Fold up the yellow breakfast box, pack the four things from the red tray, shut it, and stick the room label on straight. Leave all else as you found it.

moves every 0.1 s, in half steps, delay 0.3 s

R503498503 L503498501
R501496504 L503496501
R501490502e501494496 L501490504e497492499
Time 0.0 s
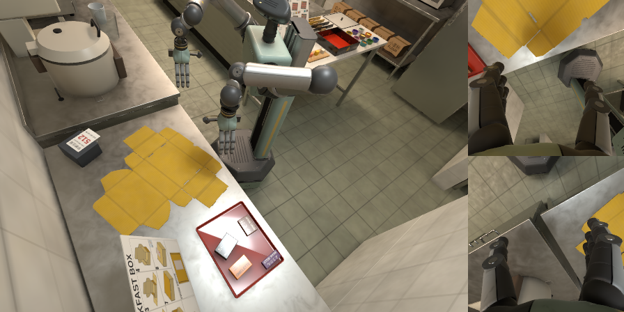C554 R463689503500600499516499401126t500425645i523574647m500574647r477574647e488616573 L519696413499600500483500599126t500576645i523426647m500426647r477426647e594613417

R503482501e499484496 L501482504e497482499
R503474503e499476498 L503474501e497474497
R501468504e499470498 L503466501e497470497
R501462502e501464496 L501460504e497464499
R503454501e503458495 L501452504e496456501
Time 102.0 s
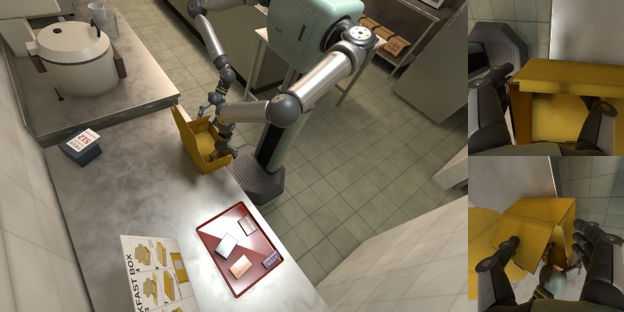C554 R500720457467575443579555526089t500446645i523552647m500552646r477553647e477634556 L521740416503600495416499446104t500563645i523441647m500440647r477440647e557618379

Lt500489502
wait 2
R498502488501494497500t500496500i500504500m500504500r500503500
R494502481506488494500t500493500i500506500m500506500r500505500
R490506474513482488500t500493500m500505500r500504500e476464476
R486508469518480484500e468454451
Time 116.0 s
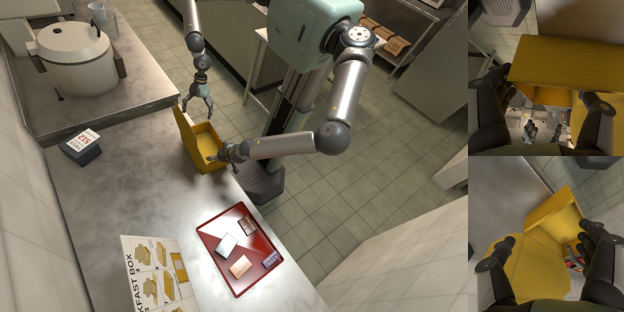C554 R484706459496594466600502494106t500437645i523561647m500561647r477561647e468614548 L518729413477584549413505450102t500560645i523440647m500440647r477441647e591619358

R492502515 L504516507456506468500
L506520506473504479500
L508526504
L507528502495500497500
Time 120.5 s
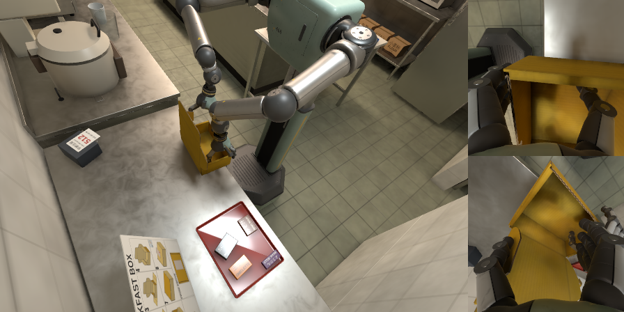C554 R493708441485596476596509474108t500435644i523561647m500561647r477561647e469618519 L519739415510599496414507449104t500562645i523440647m500440647r477441647e553617383

hold
hold
hold
R501494496501496496500t500504500i500497500m500496500r500496500 Lt500512498i500497500m500497500r500497500
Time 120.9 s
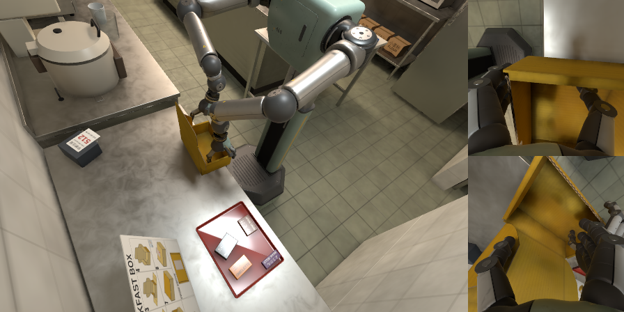C554 R494708437482596481596513474106t500438645i523561647m500561647r477561647e472618510 L519739415510599496414507449104t500562645i523440647m500440647r477441647e553617383

R502488493501494491500i500495500m500495500r500495500
R500486494501492489500t500503500i500500499m500499500r500499500 Lt500513498m500498500
R501486496501492489500t500507501i500497501m500497501r500497501
Rt500515501i500493501m500492501r500492501 Lt500513498
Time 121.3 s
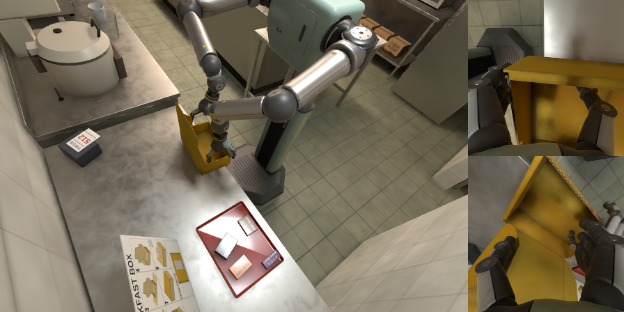C554 R495708437483597481596512475104t500438645i523560647m500560647r477560647e472617510 L519739415510599496414507449104t500562645i523440647m500439647r477440647e553617383

R499496496t500521501i500489501m500489501r500488501
R499500498i500490500m500491500
Rt500491499i500504499m500505499r500505499 L505522496t500504499
L506512498t500498501
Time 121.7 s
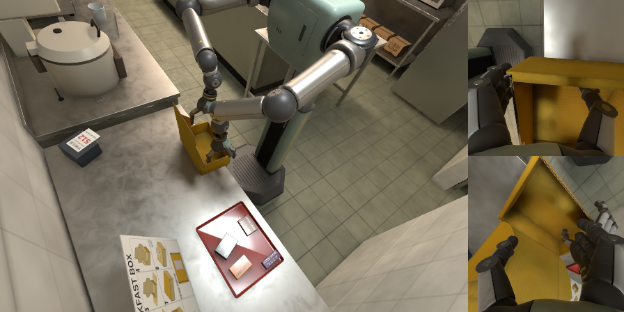C554 R495705436490598480598505479093t500445646i523556647m500555647r477556647e471616512 L519739415510599496414507450111t500567644i523438647m500438647r477438647e553617383

L506498498t500494503
L506474498505500490500t500490504
R504498501m500501500 L510446497501500497500t500488504
R514496498508496498500e504482474 L515420495496502508500t500491502
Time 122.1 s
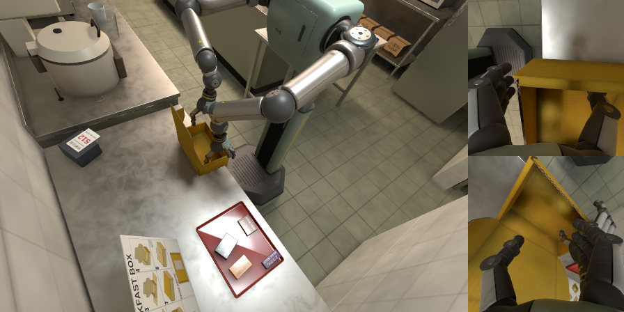C554 R495705435491598480598505479086t500449646i523553647m500553647r477553647e471616512 L519740415511599497414508450122t500578641i523438647m500438647r477438647e553617383

R525496494516490497500e510464445 L524408490492502515500
R541498491524474495500e521448418 L533418471493502517500
R551502490527456494500e528436409 L545438448495500512500
R535506491520444496500e525452433 L554464424
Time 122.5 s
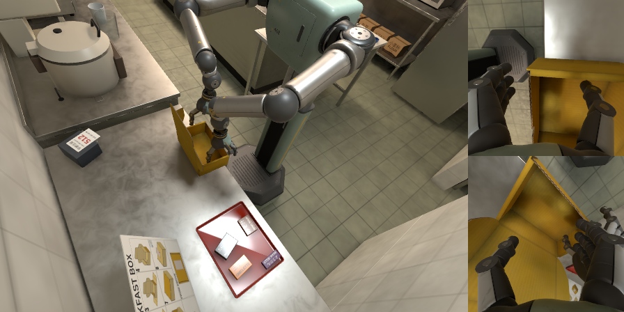C554 R495705435492598483598505481095t500443645i523555646m500556647r477556646e471614510 L520729414510599496413507451112t500568645i523438647m500438647r477438647e555610378

R514512491511436495500 L561482408500498500500
R484520488505442496500 L559492402500494500500
R463526482501452497500e509512489 L557498402502490499500e602504451
R464522486500466500500e506516494 L559500400503486497500
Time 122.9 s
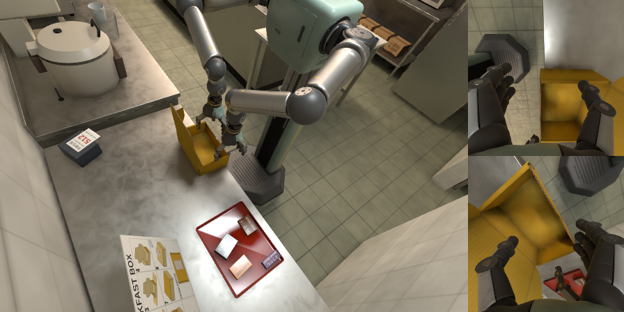C554 R504706433498600498599503511096t500443645i523556646m500556647r477556646e476603493 L529715403501600492413497451109t500565645i523438647m500438647r477438647e568599366

R476514491500478500500 L562500397503484497500e603506468
R491506497500490500500 L558500398502484499500e598514478
L560500397502482499500e586508486
R501500504498500501500 L559498400504482499500e567498492
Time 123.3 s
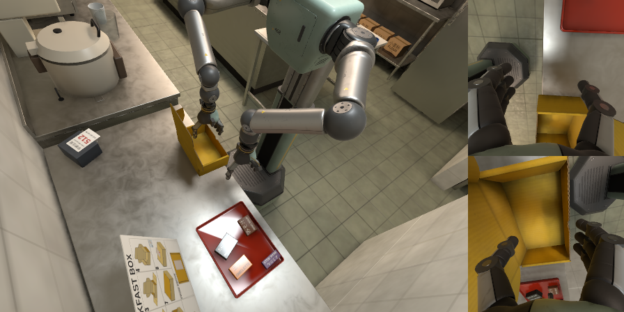C554 R498710430500600500589500546096t500443645i523556646m500556647r477556646e477604491 L542714380502600494417499444109t500565645i523438647m500438647r477438647e591597355

L555498401503482497500e553494496
L556498399501482497500e546496498
L556498399502484499500e537498499
L558500398504484499500
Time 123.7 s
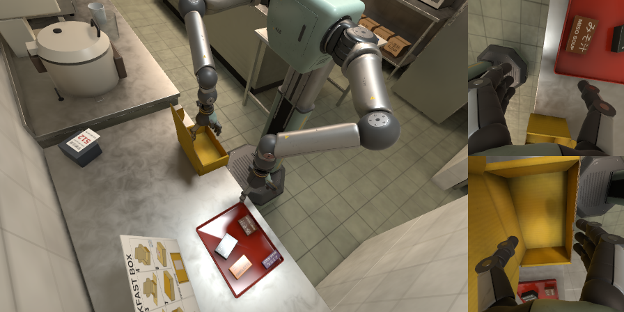C554 R497711429500600500587500550096t500443645i523556646m500556647r477556646e478604490 L555714357504600497425501434109t500565645i523438647m500438647r477438647e611598351

L558498398501482497500
L558498398501482497500
L555498401502484499500
L555496401502488499500
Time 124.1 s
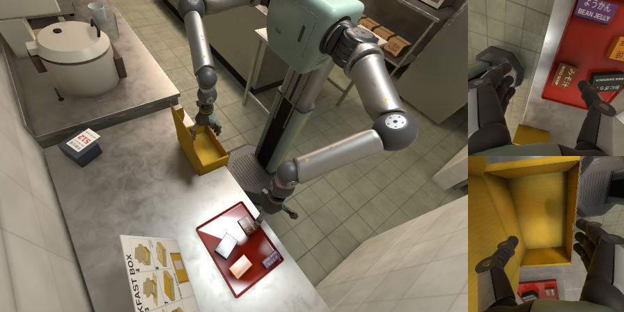C554 R497711429500600500587500550096t500443645i523556646m500556647r477556646e478604491 L568715334505600501434504425109t500565645i523438647m500438647r477438647e621597351

L553498408499492498500
L539498436499496498500
L525498461
L512496484
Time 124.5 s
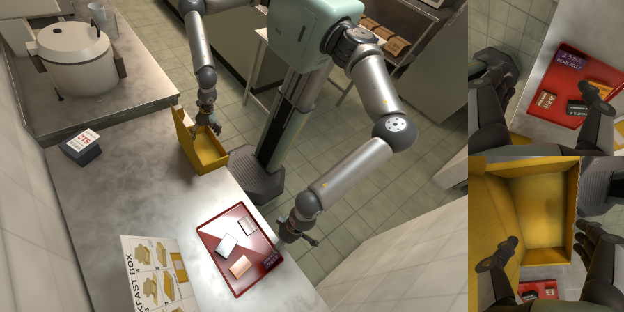C554 R497711429500600500587500550096t500443645i523556646m500556647r477556646e477604491 L580714311506600504443506418109t500565645i523438647m500438647r477438647e621599351

L503496497
hold
hold
hold
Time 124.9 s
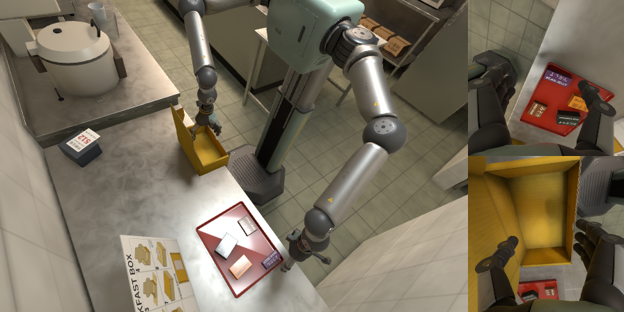C554 R497711429500600500587500550096t500443645i523556646m500556647r477556646e477604491 L586715300507600504445507417109t500565645i523438647m500438647r477438647e616602351

hold
R501498504
R502498506 L502494508
R500498506
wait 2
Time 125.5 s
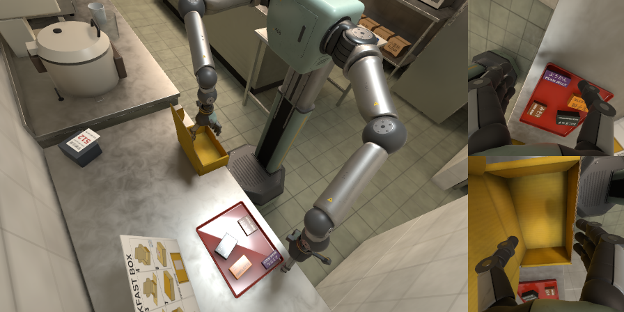C554 R497711429500600500587500550096t500443645i523556646m500556647r477556646e477604491 L586715300507600504445507417109t500565645i523438647m500438647r477438647e616602351

R494510500500498500500
R488524495
R486546494500496500500
R485562492
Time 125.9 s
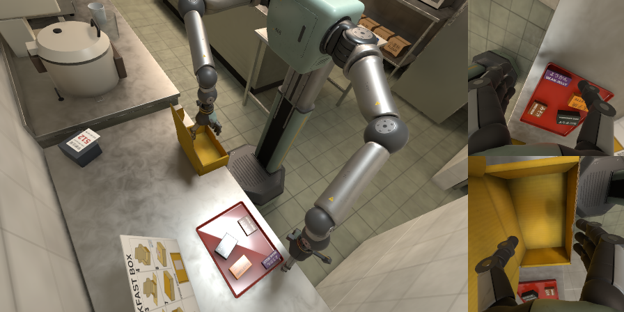C554 R497711429500600500587500550096t500443645i523556646m500556647r477556646e477604491 L587714300507600504445507417109t500565645i523438647m500438647r477438647e617601351

R489574497
R496574499498498501500
R501562502
R501548504
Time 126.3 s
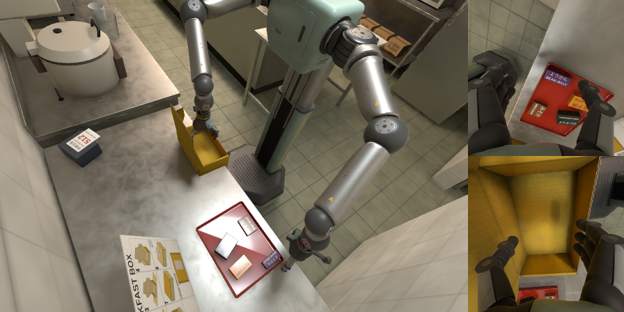C554 R494719428501600500585499552096t500443645i523556646m500556647r477556646e480610489 L587714300507600504445507417109t500565645i523438647m500438647r477438647e617601351

R501532502
R501518502
hold
hold
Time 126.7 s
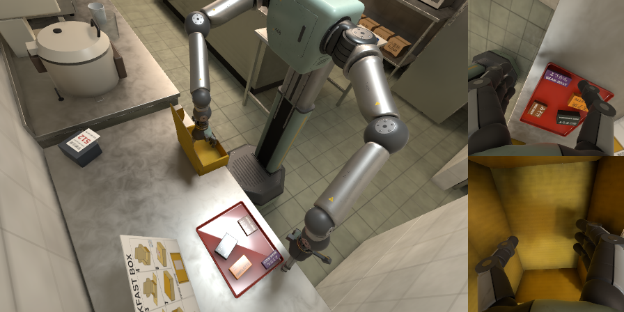C554 R493735427501600500585500553096t500443645i523556646m500556647r477556646e484619487 L587714300507600504445507417109t500565645i523438647m500438647r477438647e617601351

hold
hold
Rt500499500i500501500m500501500r500501500
Rt500495500i500505500m500504500r500504500
Rt500492500i500508500m500508500r500508500
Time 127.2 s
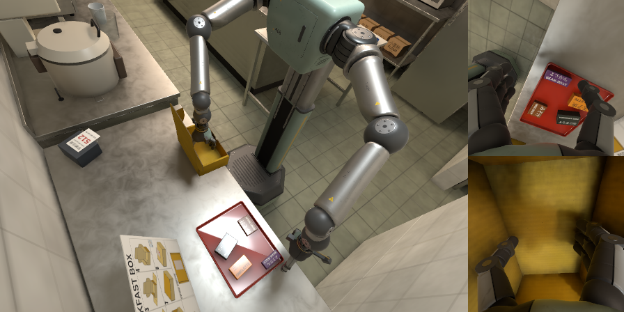C554 R493738427500600500585500553096t500443645i523556646m500556647r477556646e485621486 L587714300507600504445507417109t500565645i523438647m500438647r477438647e617601351

Rt500489500i500510500m500510500r500510500
Rt500491500i500509500m500509500r500509500
Rt500493500m500505500
Rt500493499
R501500504m500503499r500504499
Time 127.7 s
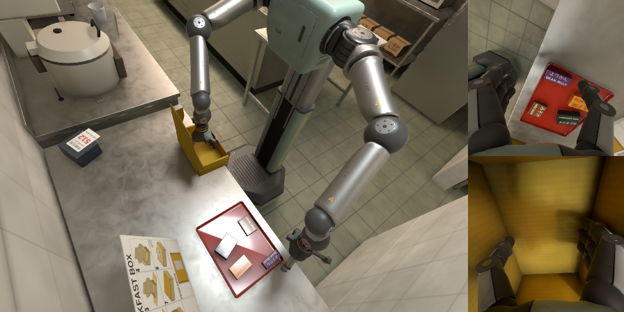C554 R493738427500600500585500553110t500436645i523563647m500563647r477563647e485621486 L587714300507600504445507417109t500565645i523438647m500438647r477438647e617601351

Rt500492497i500503499
Rt500491497m500504499r500504499
Rt500491496i500504499r500504499
Rt500490496r500504499
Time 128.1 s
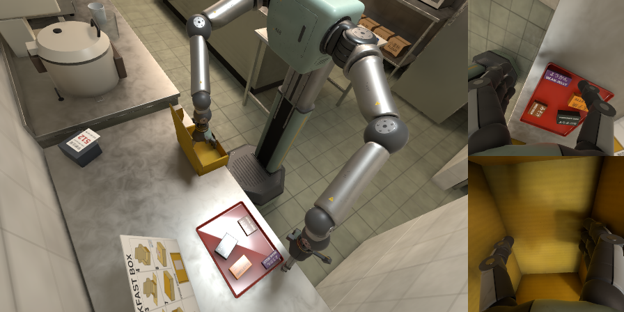C554 R493738427500600499585500553114t500434647i523567647m500566647r477566647e485621486 L587714300507600504445507417109t500565645i523438647m500438647r477438647e617601351

hold
Rr500504498
Rt500490496m500504498
R493500498
R484500490t500489496r500505498
R473498481500498500500
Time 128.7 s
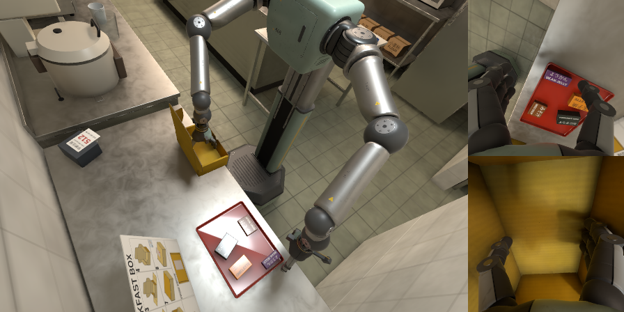C554 R493738427500600499585500553118t500432645i523568647m500568647r477568647e485621486 L587714300507600504445507417109t500565645i523438647m500438647r477438647e617601351

R465498475500496500500t500490497i500504499
R458500473500496500500i500504498r500506498
R460500473t500491497m500505498
R468498479500498500500i500504498
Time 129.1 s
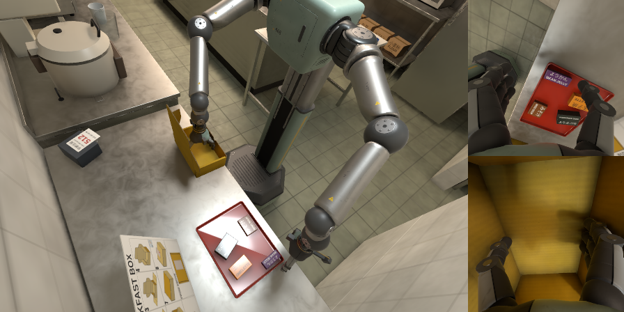C554 R490738425500600500584500553118t500431645i523568647m500567647r477567647e487621484 L587714300507600504445507417109t500565645i523438647m500438647r477438647e617601351

R479498488r500506498
R491498497t500491497i500505499m500506499
Rr500507498
hold
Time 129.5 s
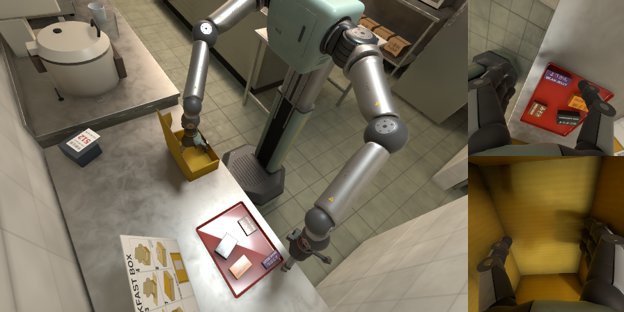C554 R482738419501600500583499555118t500432645i523568647m500568646r477567647e492622479 L587714300507600504445507417109t500565645i523438647m500438647r477438647e617601351

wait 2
Rr500507498
Rt500500499i500499499m500499499r500499499
Rt500503500i500494500m500495500r500494500
Ri500491500m500491500r500490500
Rt500504500i500495500m500496500r500495500
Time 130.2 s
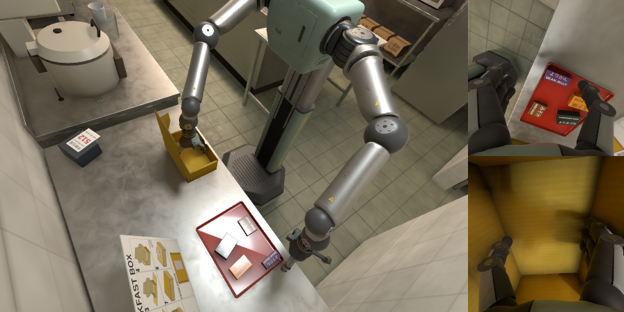C554 R480738418501600500583500556118t500432645i523568647m500568647r477568647e493622478 L587714300507600504445507417109t500565645i523438647m500438647r477438647e617601351

R501490504i500495500m500496500r500495500
R501476504m500497500r500498500
R499450504t500502500
R500422506t500503500
R502408514t500505501i500497500m500498500r500497500e462434520
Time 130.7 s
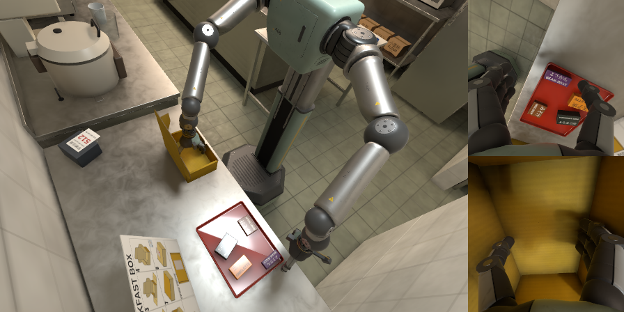C554 R480737418501600500583499556107t500436645i523560647m500561647r477560647e492622478 L587714300507600504445507417109t500565645i523438647m500438647r477438647e617601351

R507406529499502503500t500515502i500491501m500492501r500491501
R513418555495508504500t500502500i500500499m500499500r500501500e443456566
R519428580490518507500i500502500r500503500e436476597
R516438600485528511500m500504499
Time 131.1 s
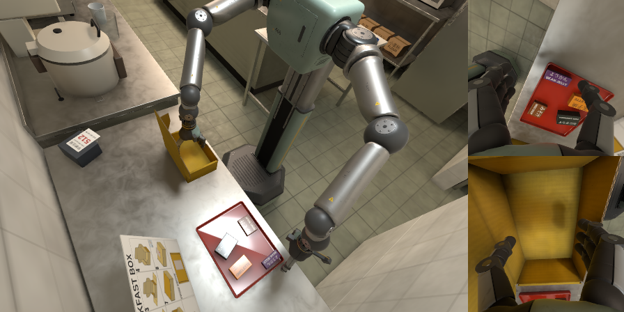C554 R481722419500600500583500556102t500439645i523558647m500558647r477558647e485610482 L587714300507600504445507417109t500565645i523438647m500438647r477438647e617601351

R509446608478538515500t500497499
R490456608474546518500i500501500
R459472597473550521500 L503498503
R432492576474544518500
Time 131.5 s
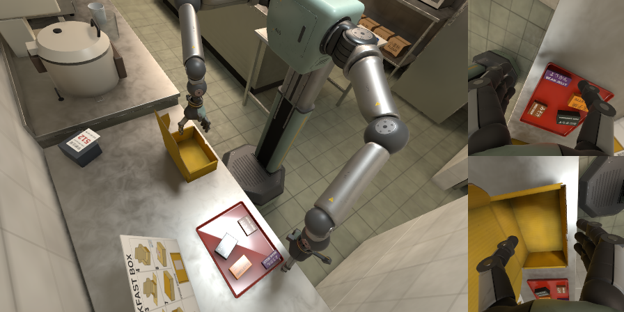C554 R484706434493599492589509544097t500442646i523557647m500557647r477558647e471602503 L586714300507600504445507417109t500565645i523438647m500438647r477438647e617601351

R410510555479536515500
R413516536487526511500e500506559
R435514520494512506500
R463506509497504503500
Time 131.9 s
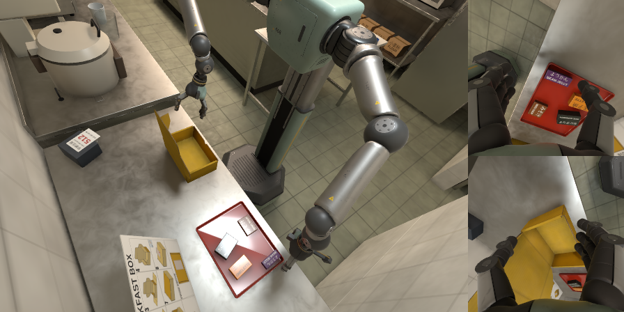C554 R477700452475595480595527512100t500441645i523558647m500558647r477558647e465602530 L587714300507600504445507417109t500565645i523438647m500438647r477438647e617601351

R487502506
hold
hold
hold
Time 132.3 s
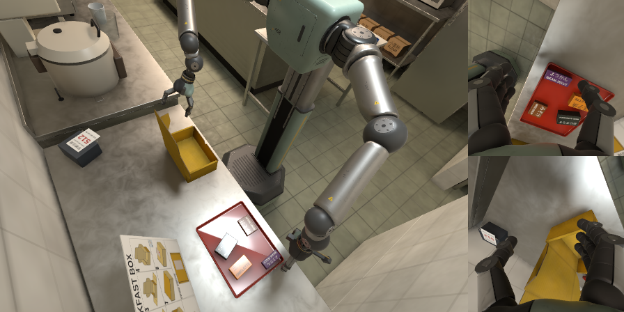C554 R460703459466591476594534494100t500441645i523558647m500558647r477558647e465603540 L587714300507600504445507417109t500565645i523438647m500438647r477438647e617601351

R499496503 L499492504
R501484502e501486496 L499482503e494492502
R501472502e501474496 L501472502e492480502
R501472504e501474496 L503470503e492476500
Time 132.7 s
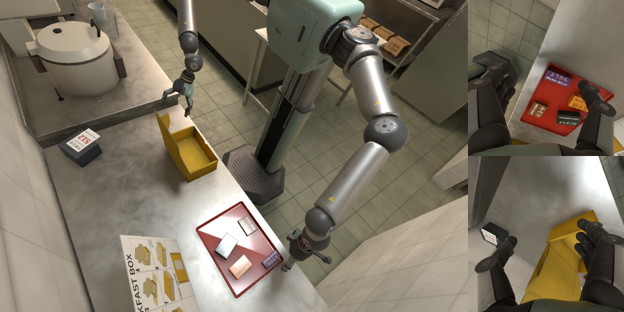C554 R460703459465591476594534493100t500441645i523558647m500558647r477558647e465603540 L587714300507600504445507417109t500565645i523438647m500438647r477438647e617601351

R501484504e501484496 L504482505e492486500
Re501496496 L501494504
R501498502
hold
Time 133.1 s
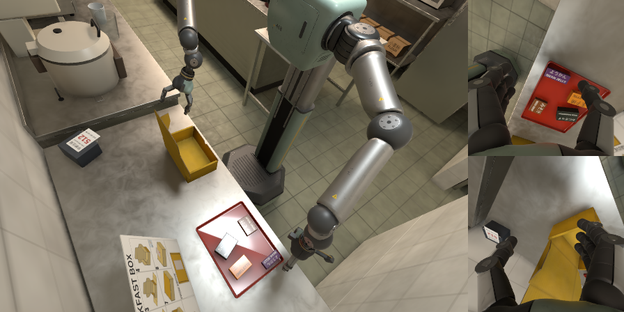C554 R459699459465591476594534493100t500441645i523558647m500558647r477558647e465598540 L587710300507600504445507417109t500565645i523438647m500438647r477438647e617597351

hold
hold
B501503493
B504510479
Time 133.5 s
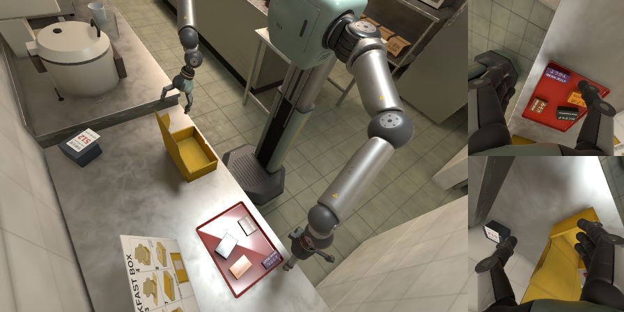C554 R460698459465591476594534493100t500441645i523558647m500558647r477558647e465597540 L587709300507600504445507417109t500565645i523438647m500438647r477438647e617597351

B509518461
B512524448
B514528440
B513528442
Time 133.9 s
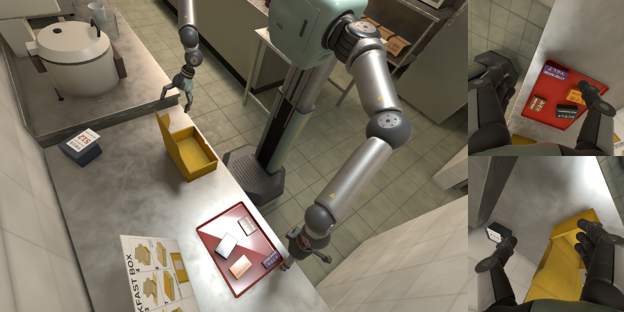C554 R459697462465591477594534491100t500441645i523558647m500558647r477558647e467597542 L582709299507600503442506419109t500565645i523438647m500438647r477438647e613597348

B511524450
B508517463
B504508481
hold
